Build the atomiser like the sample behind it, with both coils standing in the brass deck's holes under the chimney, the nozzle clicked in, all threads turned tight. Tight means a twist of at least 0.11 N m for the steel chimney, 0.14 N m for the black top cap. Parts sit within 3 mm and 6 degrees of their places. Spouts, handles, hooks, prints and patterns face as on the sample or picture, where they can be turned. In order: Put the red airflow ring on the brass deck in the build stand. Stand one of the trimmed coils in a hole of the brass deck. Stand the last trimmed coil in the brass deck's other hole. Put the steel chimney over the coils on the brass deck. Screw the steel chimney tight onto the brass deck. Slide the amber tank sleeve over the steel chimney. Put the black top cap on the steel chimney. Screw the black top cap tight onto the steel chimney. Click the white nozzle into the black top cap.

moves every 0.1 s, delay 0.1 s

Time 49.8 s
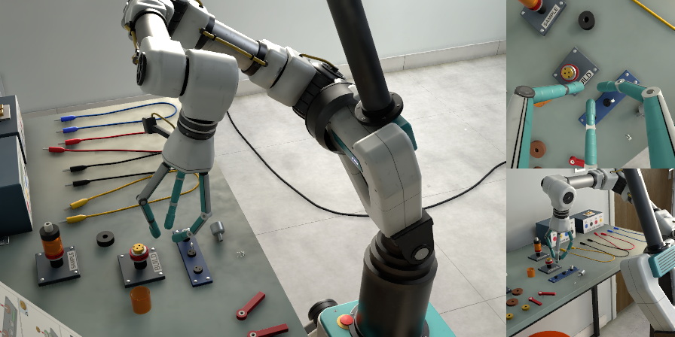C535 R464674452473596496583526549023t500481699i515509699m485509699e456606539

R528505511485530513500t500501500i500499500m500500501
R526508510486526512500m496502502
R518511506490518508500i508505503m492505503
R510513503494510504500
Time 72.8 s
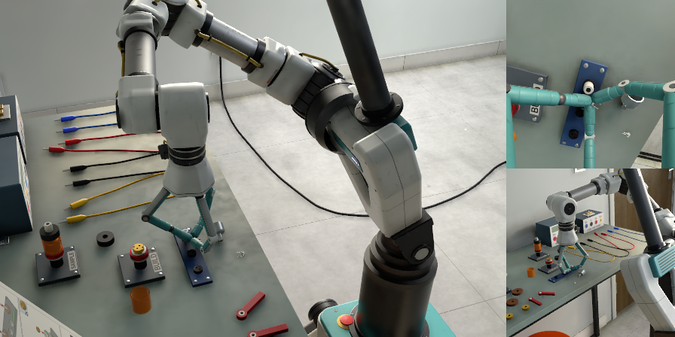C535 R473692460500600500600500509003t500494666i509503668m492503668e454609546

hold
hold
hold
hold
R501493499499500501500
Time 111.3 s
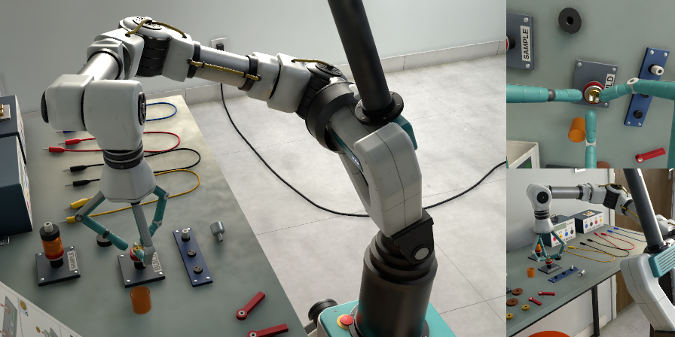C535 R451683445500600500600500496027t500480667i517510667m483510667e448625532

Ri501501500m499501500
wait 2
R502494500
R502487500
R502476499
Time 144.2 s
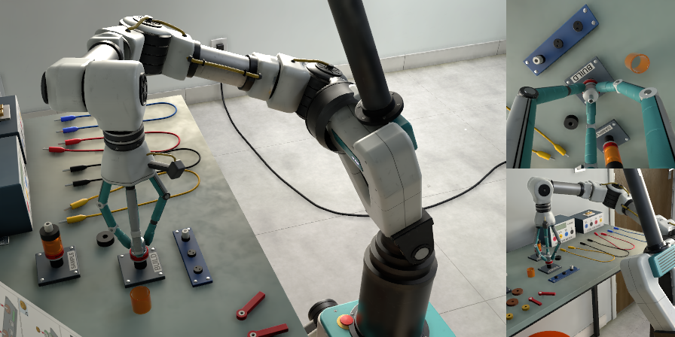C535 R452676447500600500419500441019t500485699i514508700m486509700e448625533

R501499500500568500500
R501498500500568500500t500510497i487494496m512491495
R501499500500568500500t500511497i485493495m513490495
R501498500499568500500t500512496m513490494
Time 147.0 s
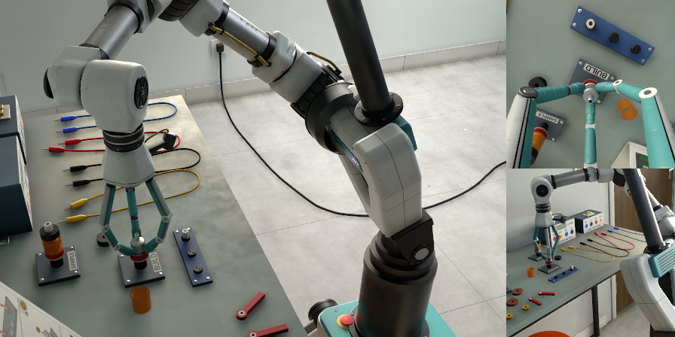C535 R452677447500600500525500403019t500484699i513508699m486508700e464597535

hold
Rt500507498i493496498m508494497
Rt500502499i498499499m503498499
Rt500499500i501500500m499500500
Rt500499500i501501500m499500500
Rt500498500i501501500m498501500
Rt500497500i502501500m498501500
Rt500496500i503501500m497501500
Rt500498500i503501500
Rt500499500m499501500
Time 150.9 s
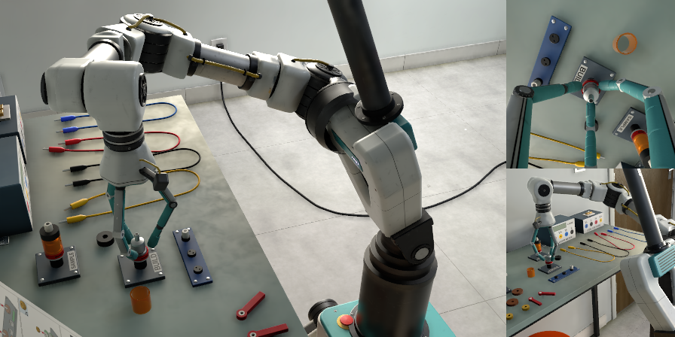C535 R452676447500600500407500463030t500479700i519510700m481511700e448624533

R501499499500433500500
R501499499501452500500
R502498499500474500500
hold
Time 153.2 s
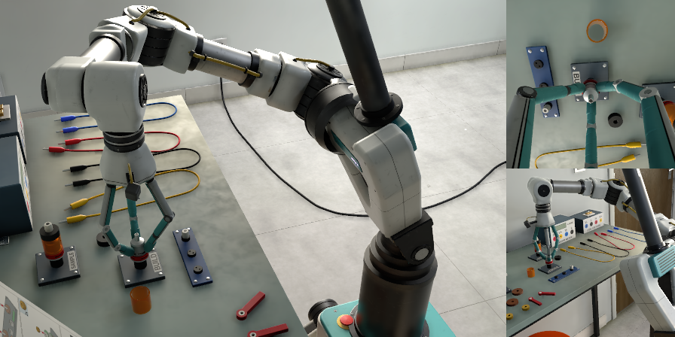C535 R452677446500600500407500536019t500484699i514507699m487509699e449620534

R501499500499568500500i484494494m512489494e504490503
R502499500499568500500
R502498500500568500500
R502498500500568500500e506487502
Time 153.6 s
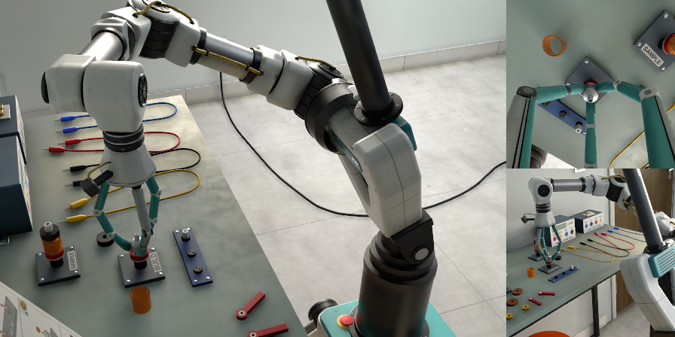C535 R452677447500600499461500592019t500484699i514507699m487508699e451616535

R502498499500567500500
R502498499500567500500
R502499499500567500500e508486501
R502498500500568500500i486492495m513491495
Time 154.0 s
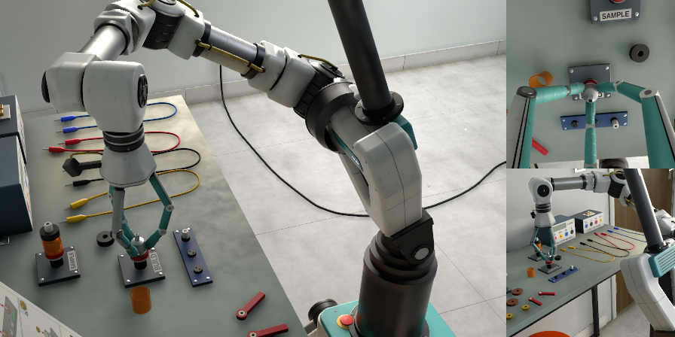C535 R452677447500600500538500593019t500484699i513508699m486507699e454612536

R502498500500568500500
R502498500500568500500
R501498499500568500500e511484500
R502498499500568500500
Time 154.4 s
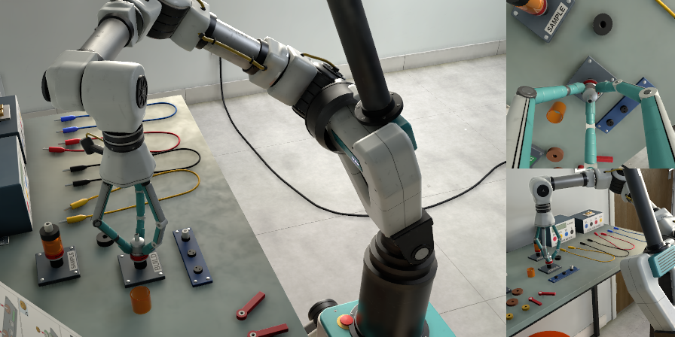C535 R452677447500600500593500538019t500484699i513507699m486508699e457606536

R501498499500568500500
R501499499500568500500
R501498499500568500500e505494499
R501498500500568501500
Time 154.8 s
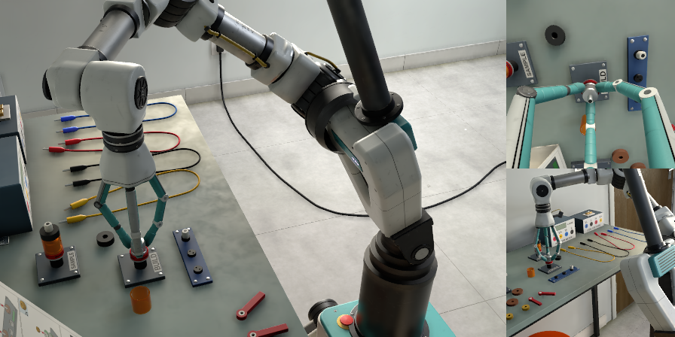C535 R452677446500600500591500460019t500484699i513507699m486508699e461600536

R501499500500567500500
R501498500500564500500
R501498500500546500500
hold
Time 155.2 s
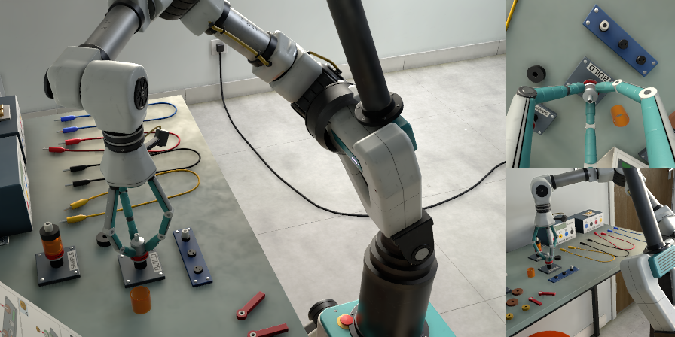C535 R452677446500600500538500407019t500484699i513507699m486508699e465596535

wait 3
Rt500508498i489495496m510492496
Rt500503499i496498499m503497499
Rt500499500i501500500m499500500
Rt500498500i501500500m499501500
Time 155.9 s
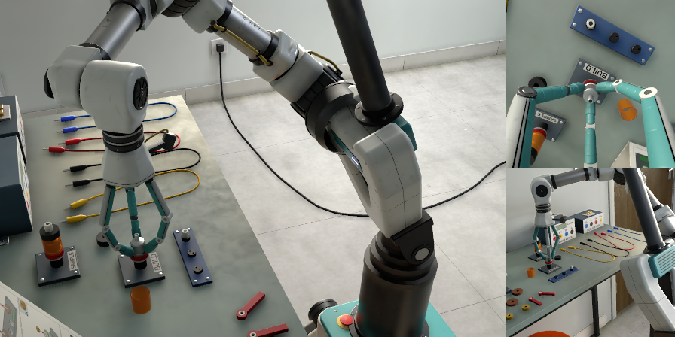C535 R452677446500600500525500403019t500484699i513508699m486508699e466595535

Rt500498500i501501500m499501500
Rt500498500i502501500m498501500
hold
Ri502501500
R502499499500499501500t500499500
R502500499500492501500m499500500
R502500499500482500500t500499501i501501500
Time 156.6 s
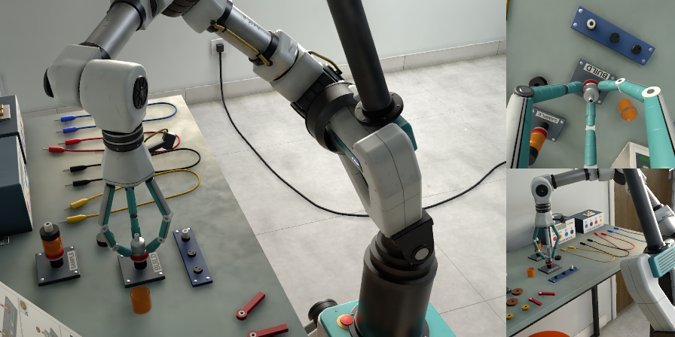C535 R452676447500600500525500403027t500481699i517510700m483510700e466595535

R501500499500463500500
R501500500500447500500
R501499500500435500500t500499500
R501498500500431500500e485519501
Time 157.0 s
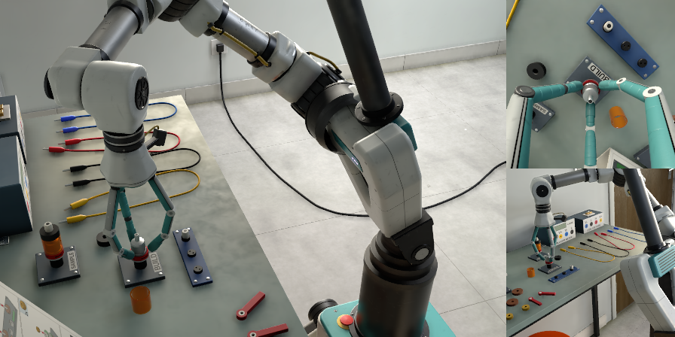C535 R452677446500600499558500418029t500479700i518511700m482510700e463598536

R501499499501429500500
R501499499500429501500
R502499499500429501500
R501499499500429500500
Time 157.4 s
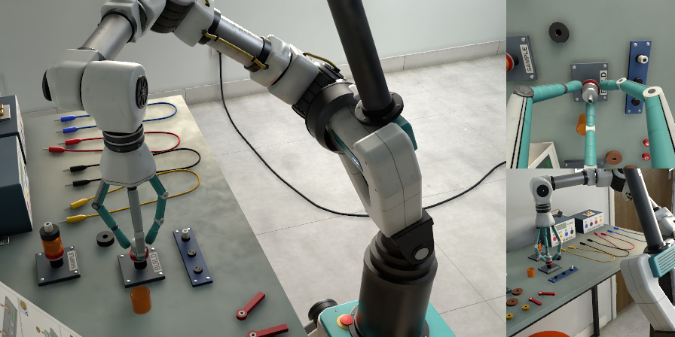C535 R452677447500600500599500487030t500479700i519511700m482510700e458604536

R501498500501429500500
R501499499501429501500e490517498
R501499499500429501500
R502499499500429500500
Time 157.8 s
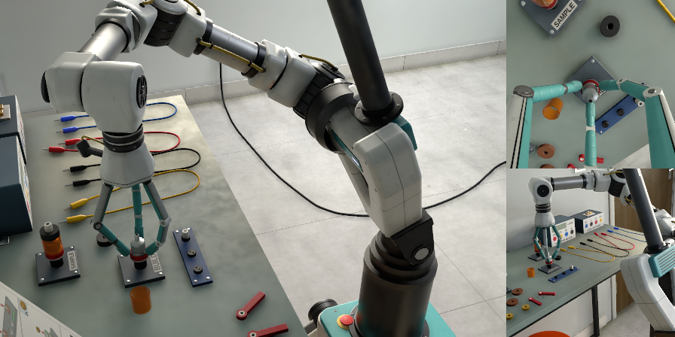C535 R452677447500600500583500556030t500479700i519511700m482510700e454611536

R502499500500429500500
R501499500500429500500e492515497
R501499500500429501500
R502499499500429501500
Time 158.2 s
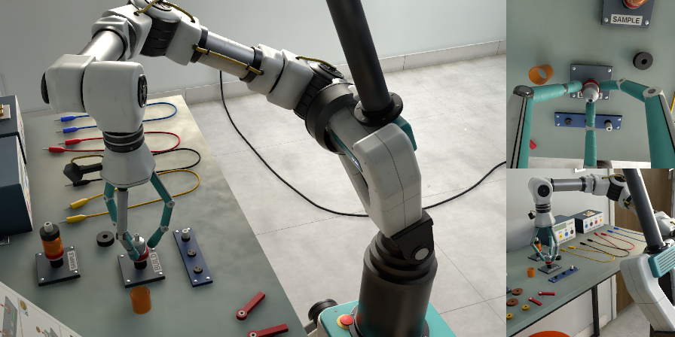C535 R452677446500600500514500599030t500479700i519511700m482510700e451616535

R502499499500429500500
R501500499501429500500
R501499499501429500500e495513496
R502499500501429501500
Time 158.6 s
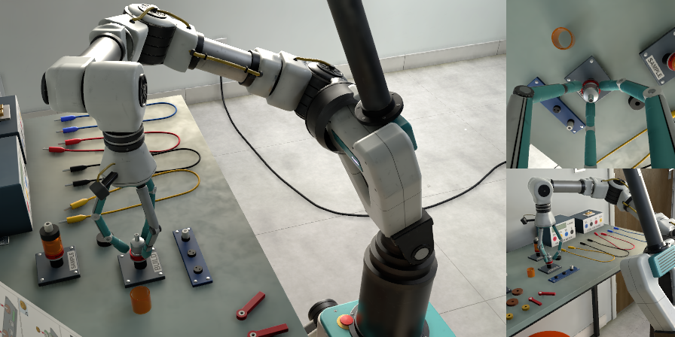C535 R452677446500600499436501576030t500479700i519511700m482510700e449621534

R501498500500429501500
R501499500500429500500
R501499499500429500500e496511498
R501499499501429500500e500501500
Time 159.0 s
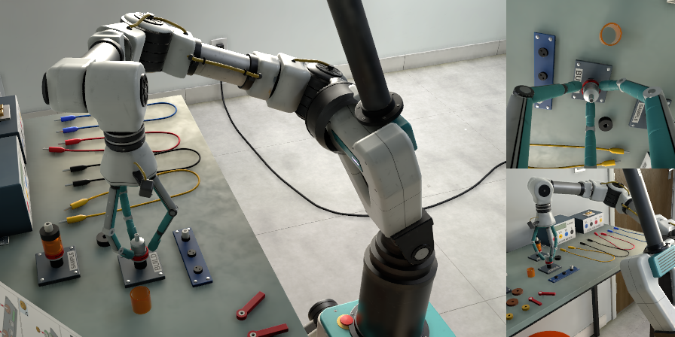C535 R452677447500600500400500493030t500479700i519511700m482510700e448624533

R502499499501429501500
R502498500500433500500
R502500500500452500500
R500500500
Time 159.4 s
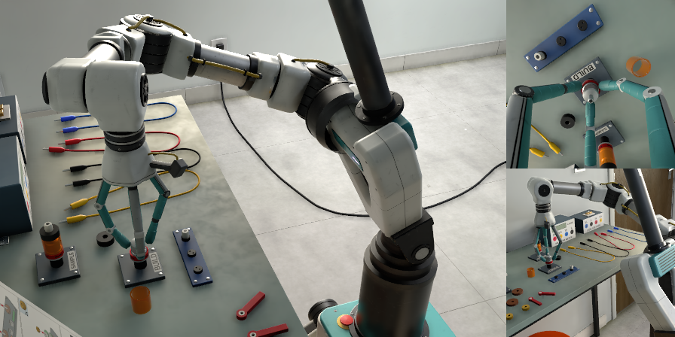C535 R452677446500600500438499422030t500479700i519511700m482510700e448625533

hold
R502498499500498500500t500504500i497498500m503498500
Rt500506500i495497500m505497500
Rt500506500i495497500m505497500
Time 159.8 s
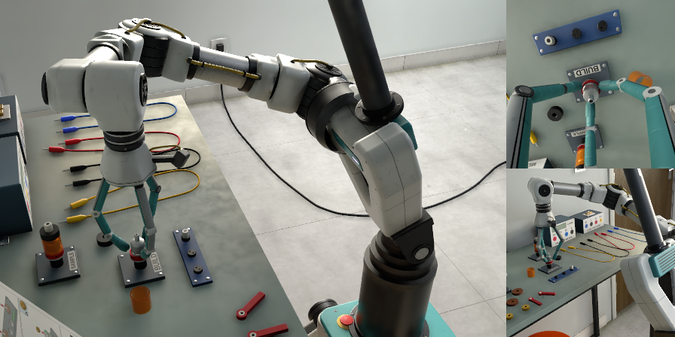C535 R452677447500600499456499410028t500479700i518510700m482510700e447626533

Rt500506500i495497500m505497500
Rt500503499i496498498m505498498
Rt500507497i491495496m510494496
Rt500511496i486492494m515491494
Rt500511496i485491494m515491494
R501499499500504500500t500511496e500499500
R501499499500523500500e501496501
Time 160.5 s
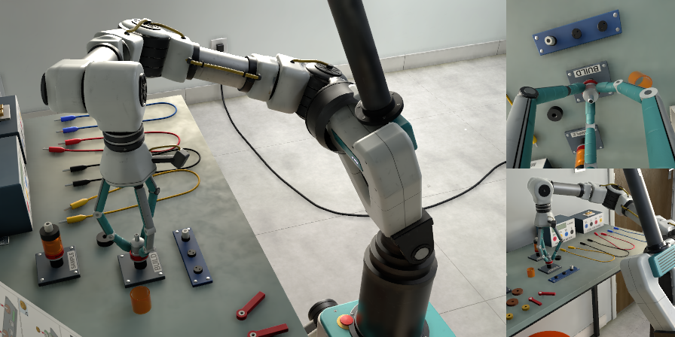C535 R452677447500600499456499410019t500485699i514508699m486508700e447627533

R501499499500545500500
R501498499500562500500t500509497i488494496m512492495
R502499500500569500500t500508498i490497497m509493496e504489504
R501499500500571500500i489498497m508491496
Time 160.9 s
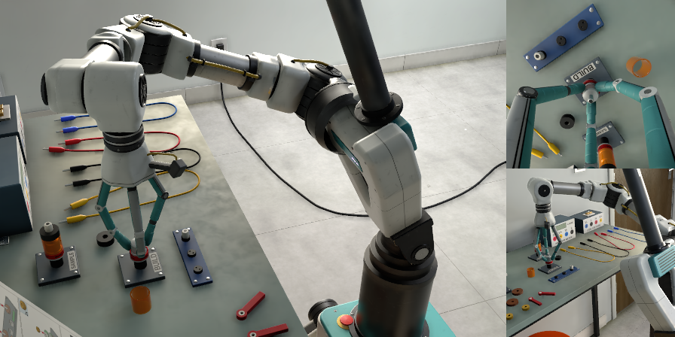C535 R452677447500600500424500435019t500485699i515506699m487510700e448624533

R502498500500567500500i488499497m507489496
R501499499500548500500t500507498i486502497
R500499499500526500500t500507498i485503497m508486496
Rt500508497i483504496m509484495
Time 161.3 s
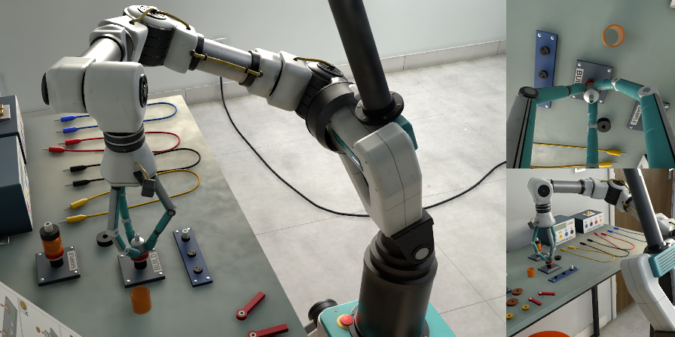C535 R452677446500600500400500505019t500485699i516503699m488511699e449620534

Rt500510497i483500495m509483495
Rt500511496m510483494
Rm510483494
hold
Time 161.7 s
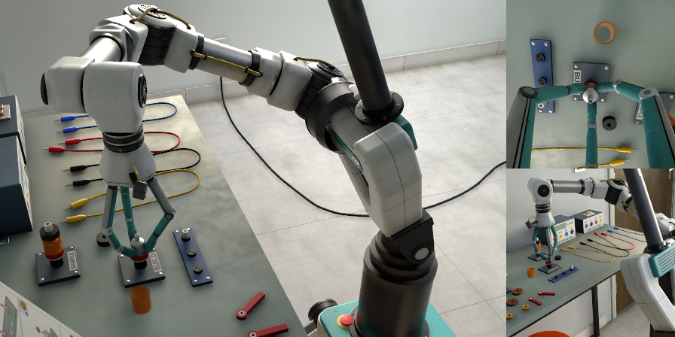C535 R452677446500600500401500513019t500484699i514507699m487510699e450620534

R502499500500504500500t500514496i480496493m513481493
R501499500500524500500t500522492i469489487m527481487
R501499500500542500500t500526490i464486483m533479483e503493503
R500499500500539501500t500525490i462485482m534490485
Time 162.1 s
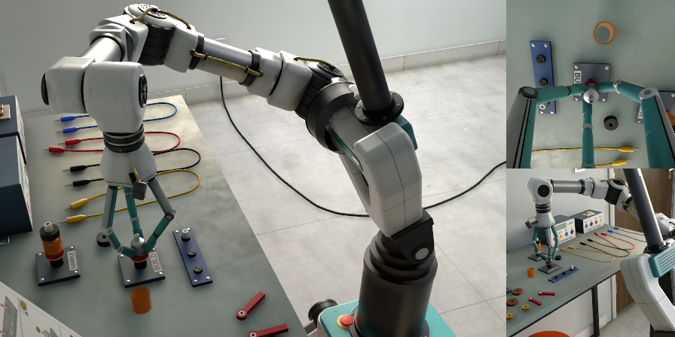C535 R452677446500600500402500520017t500487699i514507700m485499698e450620534

R498499503501524501500t500521491i463484481
Rt500519492i470483484
hold
R498499507500501500500t500521491i471490486m526498489
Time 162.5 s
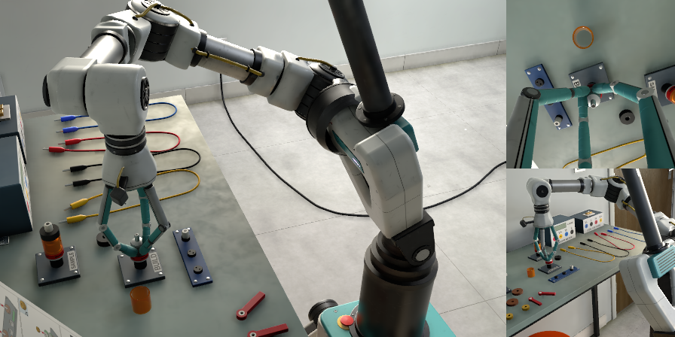C535 R453677444500600499414500552005t500493696i507498696m495490694e451617534

Ri474493488
hold
Rt500519493i478493490m520495491
Rt500506498i492501498m506503499
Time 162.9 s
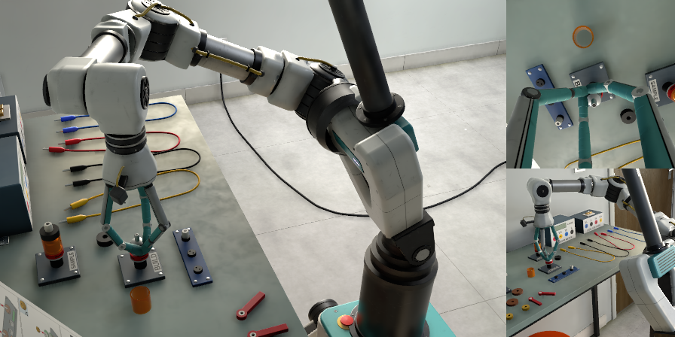C535 R453677445500600499415500552005t500492696i505494694m495490694e451617535

Rt500492502i509511504m489512504
Rt500487503i515514505m483516506
Rt500486503i515515505m482517506
Rt500493501i510514503m490515503
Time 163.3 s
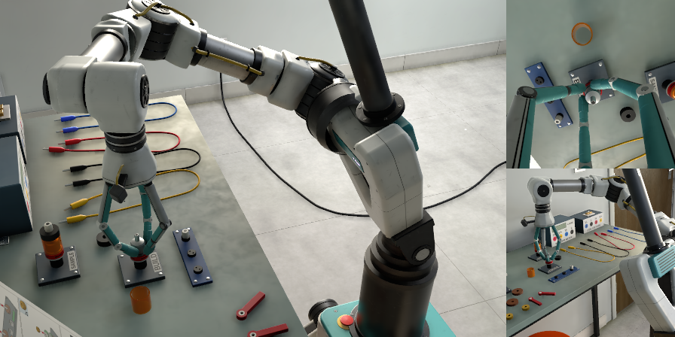C535 R452677446500600499415500553023t500482699i517503699m482500699e451617535

Rt500499500i502508500m500510500
Ri498503500m504505500
Ri496499500m504501500
Ri497498500
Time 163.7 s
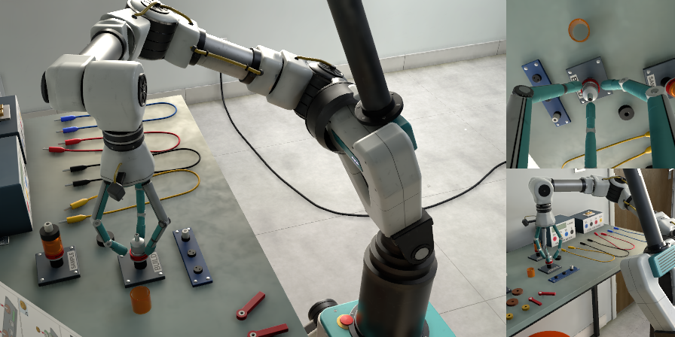C535 R452677447500600499415500552033t500479699i520512700m480512700e451617535

Rt500505500i496497500m504497500
Ri495497500m505497500
Rt500505500i495497500m505497500
Rt500501500i495497500m505497500
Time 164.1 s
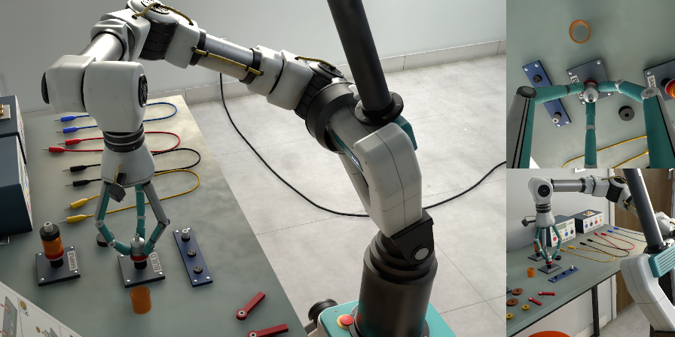C535 R452677447500600499415500552023t500483700i515509700m485509700e451617535

Ri498499499m502499499
Rt500505498i493496497m506496497
Rt500510497i488493495m511493495
Rt500512496i485491494m515492494
R502499499500512500500
R502498499500535500500m514492495
R501498499500543500500
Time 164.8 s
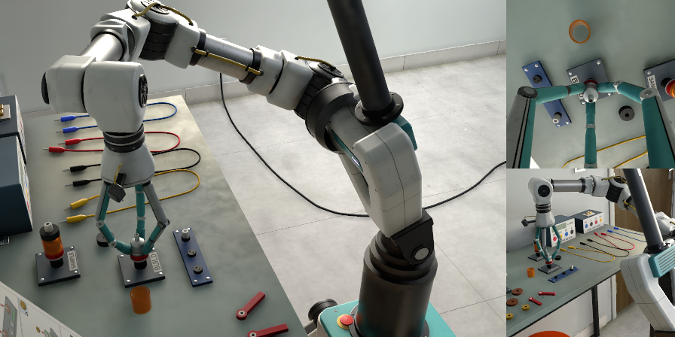C535 R452677447500600499416500555019t500485699i514508699m487508699e451617535

R501498499500532500500m512490495
Ri483495494m511488495
Ri483497495m510486495
Ri482498495m509485495
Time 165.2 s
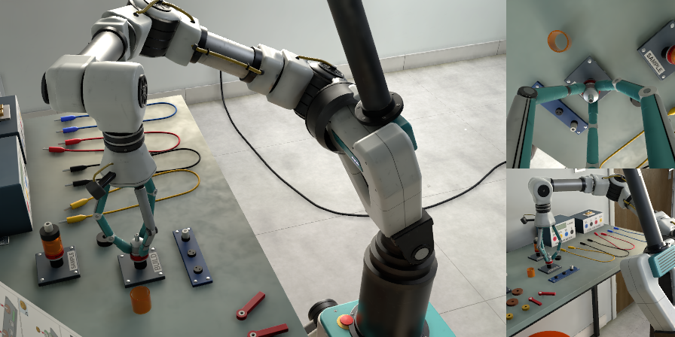C535 R452677446500600500443500582019t500485699i515505699m489511699e452616535

hold
Ri482499495m509484495
Rm508483495
R502498500
Ri482500495m509482495
Ri481500494m512488494
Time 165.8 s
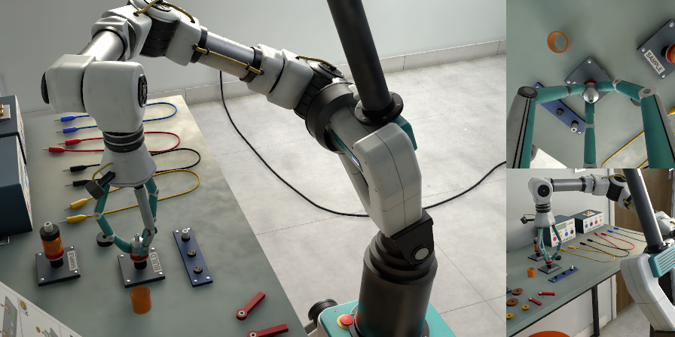C535 R452677446500600499443500582019t500485699i515506700m485506699e452616535

hold
Rt500509497m515497495
R501498501i481498494m516498495
hold
R501498501500504500500t500511497i476495492m519496494
R501498501500524500500t500520493i466489486m530491488e502494501
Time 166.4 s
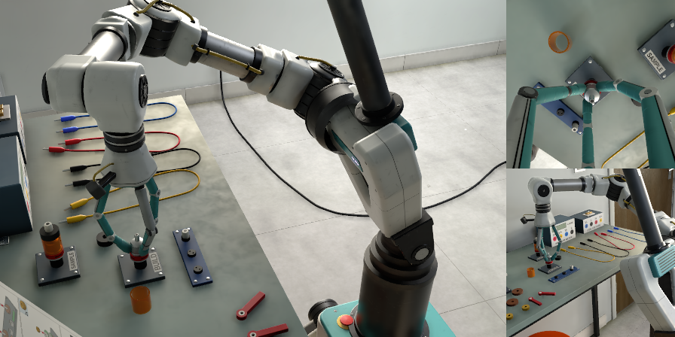C535 R452677446500600499443501582018t500486698i515507700m485503699e452616535

R501498501500542500500t500524490i460486481m536488484
R500498501501540500500m536487483
Ri458490481
Ri457493482m534481483
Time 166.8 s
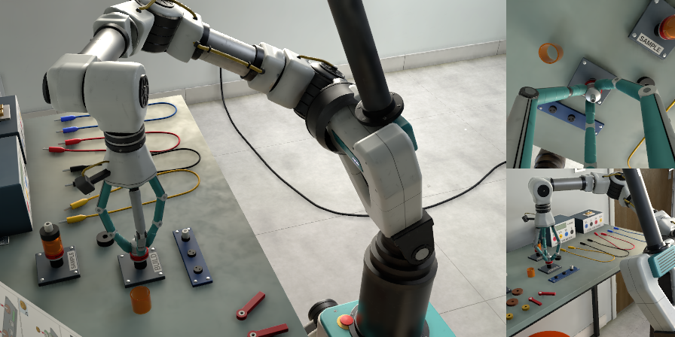C535 R453677446500600499468501595016t500488698i517504700m487507699e453613535

R500498503500503501500t500521491i457495481m532480483
hold
Rt500520492i456496481m532479483
R500498503t501519493i456496481m536484482
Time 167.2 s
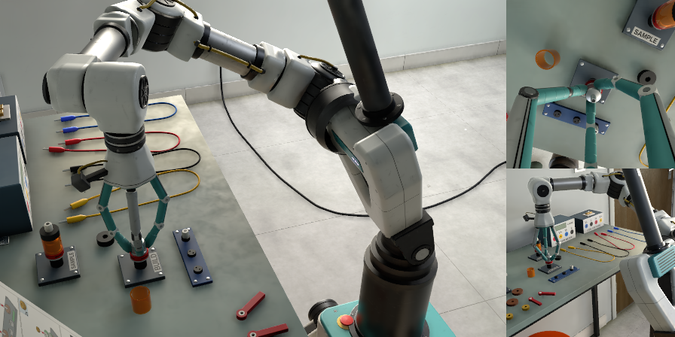C535 R453677446500600499481501598015t500489697i517503699m487504699e453613536

R500498503500513500500
R500498503500535500500t501518494i455497481m537484482
R500498504500543500500e505491501
R500498504501533500500t501517494i454499481m535483483
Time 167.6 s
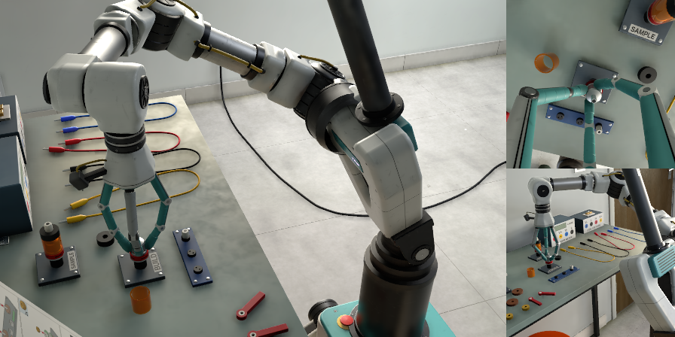C535 R453677445500600499494501600015t500489697i517502699m487505699e453612536

Rt500519491i465487483m524497489
hold
Rt500521492i469489485m526497489
Ri473494488
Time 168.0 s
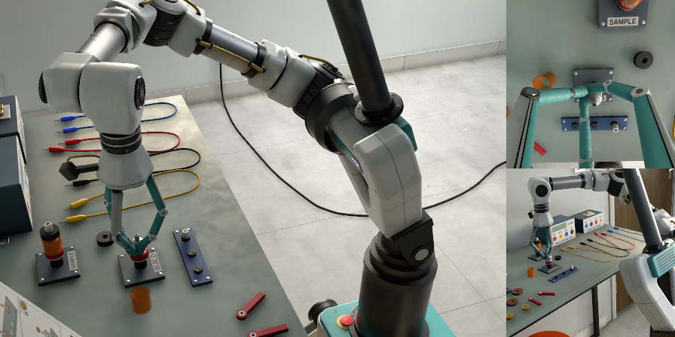C535 R451677445499600499523501597005t500492696i505493694m496490694e455609536

Ri475492488m524496489
Rt500514495i484496493m516501494
Rt500499500i501506501m499511501
Rt500489503i514514505m487518505
Rt500488502i514514504m485521505
Rt500491502i513516504m484524506
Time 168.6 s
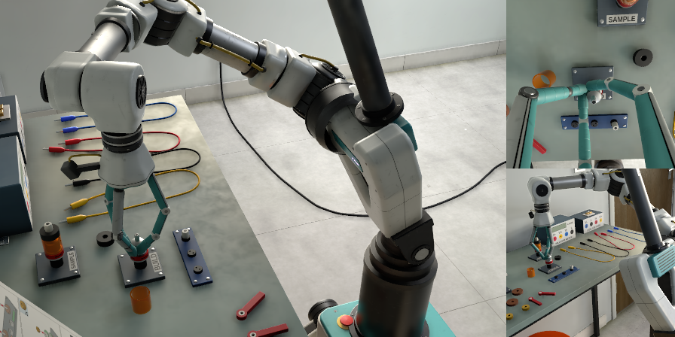C535 R452676445500600499523501597011t500488698i510493696m493491694e455609536

Ri505512502m493515502
Ri499507500m499503500
Ri497502500m503497499
hold
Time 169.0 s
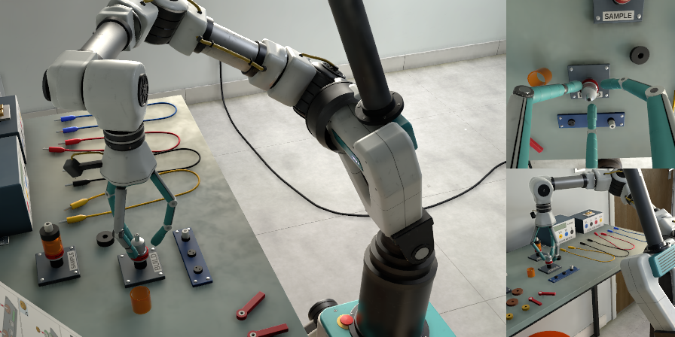C535 R452676447500600500523500597035t500479700i521512700m479514700e455609536

Ri498498500
Rm501499500
Rt500505500i495497500m504498500
Rm504498500
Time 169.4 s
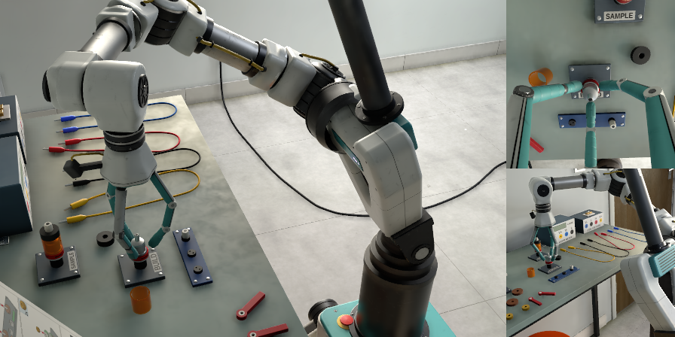C535 R452677447500600500523500597030t500479700i518510700m481511699e455609536

Rt500505500i495497500m504498500
Rt500501500i499500500m504497500
hold
Rt500500499m504497500
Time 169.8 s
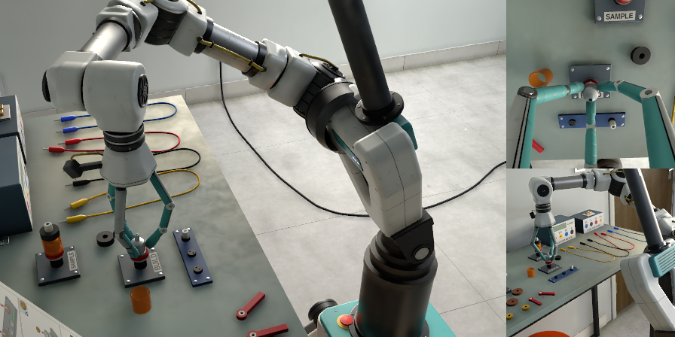C535 R452676447500600500523500597022t500482700i515509700m486508700e455609536

Rt500506498i494496498m504498498
Rt500510497i488493496m508495497
R501499499500512500500m509495496
R501499500500535500500
R501499500500543500500i489493496
R501499500500532500500m508493497
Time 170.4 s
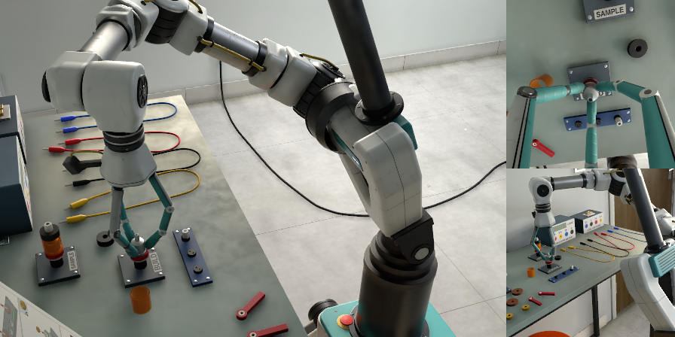C535 R452677447500600500544500590019t500483699i515507700m488509699e455609536

Rt500509497i488497496m507491496
Rt500510497i485498496m507488496
Rt500512497i483499495m508487496
Rt500512496i482498494m509486495
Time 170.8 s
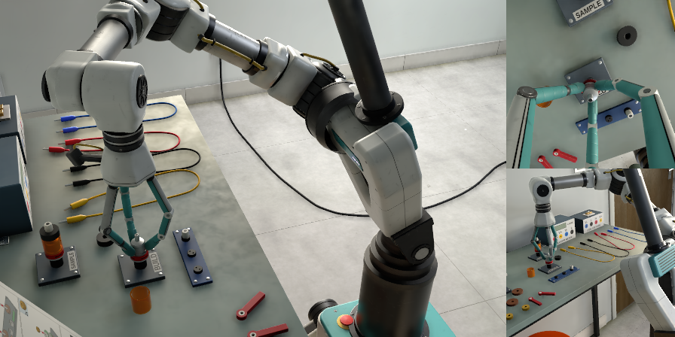C535 R452677447500600500560500580019t500484699i515505700m488509699e456607536

R502499500500504501500t500515495i478497492m513485493
R502499500500523501500t500523491i468490486m524480487e504494500
R502498500500542500500t500527489i463486483m530477483
R501498500500539500500t500528488i465484483
R502498499500524500500t500528489i465486484m528474483
